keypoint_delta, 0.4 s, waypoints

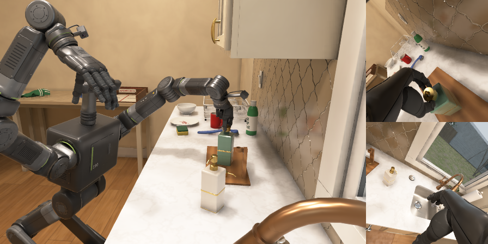R -223 147 665, 0 100 0, 94 0 -35, 96, tips 15 -12 123, 21 106 124, 4 106 125, -13 107 122, -28 104 102. L 192 362 1128, 1 100 3, -40 4 -92, 26, tips 15 -25 124, 24 -67 125, 6 -66 125, -10 -43 56, -22 -42 51. Base. Camera 546, 0 29 96, 100 0 0

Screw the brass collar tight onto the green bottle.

R500500501501499499501499499 L508500506494498505482502479t503483495i499508498m500506498r500501500l500500500 B500500500
